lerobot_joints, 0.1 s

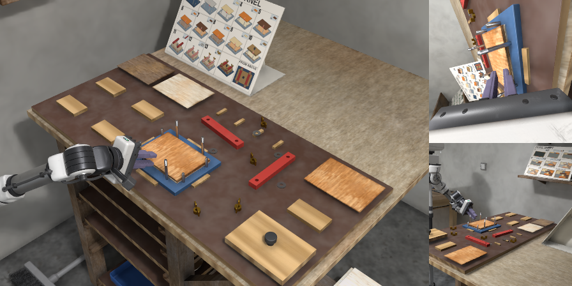R joints -60 44 100 142 -7 -78 45, 674 -189 947, 79 -35 -50, -46 20 -87, 13. Torso joints 683. Base. Camera -219 -718 1837, 72 28 -63, 36 -93 0
{"j1.pos": -60.2, "j2.pos": 44.1, "j3.pos": 100.2, "j4.pos": 142.4, "j5.pos": -7.3, "j6.pos": -77.9, "j7.pos": 44.9, "grip.pos": 12, "t1.pos": 683.3, "forward.pos": 0.0, "left.pos": 0.0, "turn_left.pos": 0.0}

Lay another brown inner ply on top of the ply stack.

{"j1.pos": -55.9, "j2.pos": 45.2, "j3.pos": 93.7, "j4.pos": 143.3, "j5.pos": -11.1, "j6.pos": -81.7, "j7.pos": 45.3, "grip.pos": 12, "t1.pos": 683.4, "forward.pos": 0.0, "left.pos": -0.1, "turn_left.pos": 0.0}
